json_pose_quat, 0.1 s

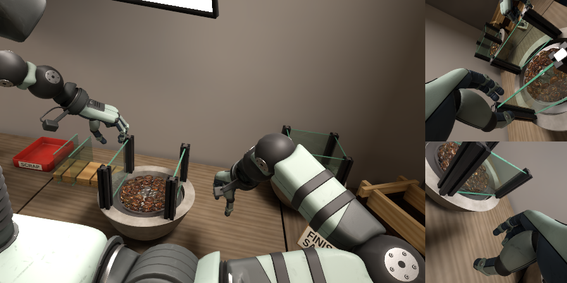R 393 -282 1019, 1 -1 -100, 87 49 0, 30, tips 13 10 105, 12 69 105, 5 36 62, -8 34 55. L 473 20 1104, 28 -9 -96, -32 93 -18, 27, tips 12 -19 104, 20 -59 105, 5 -59 105, -8 -33 55. Base. Camera -181 -263 1490, 88 4 -47, 10 -99 11
{"right": {"position": [0.393, -0.282, 1.019], "rotation": [0.004, 0.503, 0.865, -0.002], "gripper": 0.030, "thumb": [0.013, 0.010, 0.105], "index": [0.012, 0.069, 0.105], "middle": [0.005, 0.036, 0.062], "ring": [-0.008, 0.034, 0.055]}, "left": {"position": [0.473, 0.020, 1.104], "rotation": [0.129, -0.172, 0.974, -0.069], "gripper": 0.027, "thumb": [0.012, -0.019, 0.104], "index": [0.020, -0.059, 0.105], "middle": [0.005, -0.059, 0.105], "ring": [-0.008, -0.033, 0.055]}, "base": [0.000, 0.000, 0.000]}

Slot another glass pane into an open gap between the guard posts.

{"right": {"position": [0.394, -0.281, 1.019], "gripper": 0.031, "middle": [0.005, 0.036, 0.061]}, "left": {"position": [0.490, 0.039, 1.092], "rotation": [0.125, -0.312, 0.936, -0.109], "gripper": 0.028}}
